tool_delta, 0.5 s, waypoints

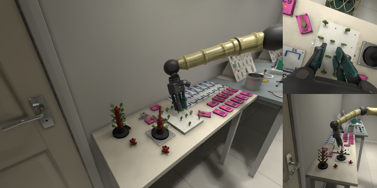R 197 434 653, 20 94 -28, -82 0 -58, 30. Camera 506, -3 46 89, 100 7 0

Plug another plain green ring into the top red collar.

R493500517
